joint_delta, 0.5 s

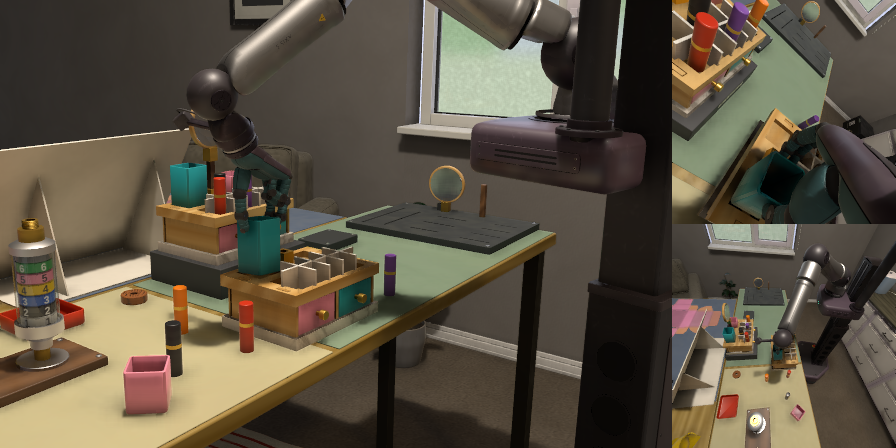R joints -47 65 21 66 143 -84 -26, 384 407 159, -8 6 -99, 19 -98 -8, 49, tips 15 14 124, 23 78 125, 6 78 125, -10 43 56, -22 42 50. Torso joints 842. Base. Camera -599 1088 452, 73 -64 -24, -65 -76 1

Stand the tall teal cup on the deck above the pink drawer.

R459518482489480487547485t501515498i500492499m501492498r500500500l500500500 B500500500
